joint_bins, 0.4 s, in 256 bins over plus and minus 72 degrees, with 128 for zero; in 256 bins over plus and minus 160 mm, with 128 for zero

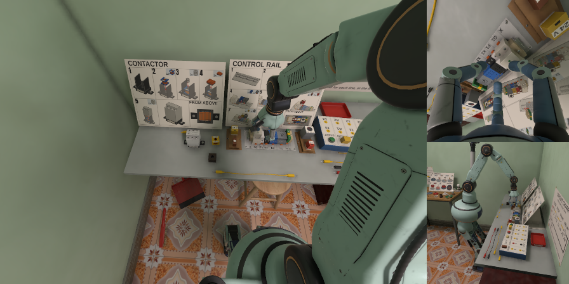R joints -4 19 117 -10 33 2, 439 10 101, 9 -8 -99, 98 17 8, 45, tips 0 -31 147, 26 15 147, -27 15 147. Torso joints 288. Base. Camera 39 213 673, 51 2 -86, 4 -100 0

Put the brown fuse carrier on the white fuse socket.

120 125 135 133 118 71 81 128 128 128 128 128 128 128 128 128 128 128 128 128
